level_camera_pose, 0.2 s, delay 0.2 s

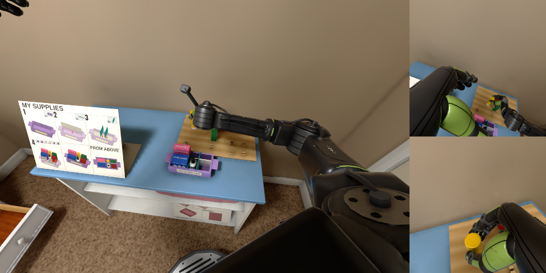R -43 461 539, -52 74 43, 64 0 77, 21, tips 15 26 125, 24 62 126, 6 63 125, -10 41 57, -21 41 52. L -253 31 263, 75 62 22, 36 -11 -93, 96, tips 15 12 123, 21 -106 124, 4 -106 125, -13 -107 122, -28 -104 102. Base. Head -25 48. Camera 1422, 0 75 67, 100 0 0
R489615385448574543564500577021t500500500i500500500m500500500r500500500l500500500 L437508316575562522536489407096t500500500i500500500m500500500r500500500l500500500 B500500500 E500500

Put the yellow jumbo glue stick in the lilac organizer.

R490615362449574543564500576007t502516496i498490497m500494498r499501499l500501499
